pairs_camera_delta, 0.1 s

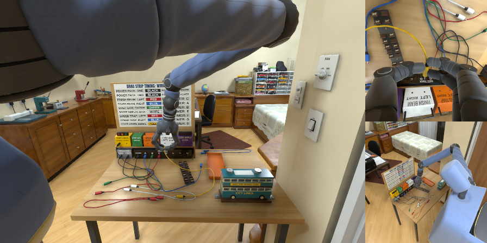R -97 149 901, -16 91 38, -99 -14 -9, 2, tips 0 -13 159, 15 10 160, -15 13 161. Base. Camera 556, -2 -95 -31

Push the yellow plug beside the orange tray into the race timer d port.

position x=-5 y=+26 z=+49 rotation rx=+0.9 ry=-1.0 rz=+0.5 grip=-2 thumb thumb_x=+0 thumb_y=+12 thumb_z=-8 index index_x=+0 index_y=-8 index_z=-5 middle middle_x=+0 middle_y=-12 middle_z=-6 | base forward=+0 left=+0 turn_left=+0.0
